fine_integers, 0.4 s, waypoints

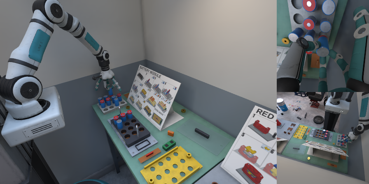R 497 311 129, 1 1 -100, 68 74 1, 26, tips 0 -21 146, 95 -31 142, 13 17 146, -12 17 146, -97 -32 141. Base. Camera 234 -721 656, 38 78 -49, 87 -48 -10
49694,31137,12917,11408,29248,152,2609,0,-2080,14605,9499,-3092,14186,1258,1703,14628,-1237,1717,14610,-9677,-3154,14120,0,0,0

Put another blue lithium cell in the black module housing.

49608,25571,17038,15492,27341,183,1127,0,-317,13666,8921,-2938,14491,322,378,13811,-300,481,13858,-8935,-2885,14544,-1,0,0
